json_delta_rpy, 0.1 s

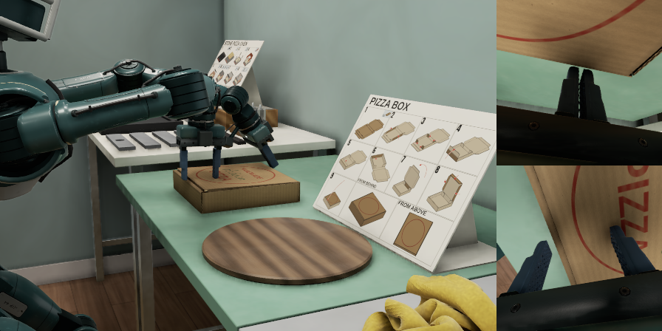R 463 -6 869, -4 0 -100, 100 -2 -4, 69. L 701 83 860, 53 -1 -85, 2 100 0, 4. Base. Camera 57 -1303 1198, 37 90 -22, 92 -38 0

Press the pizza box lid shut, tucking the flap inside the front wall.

{"right": {"position": {"x": 0.1, "y": 0.0, "z": -2.2}, "rotation": {"roll": 0.0, "pitch": 0.8, "yaw": 0.0}, "grip": 0.62}, "left": {"position": {"x": -0.7, "y": 6.9, "z": 10.3}, "grip": 0.11}}
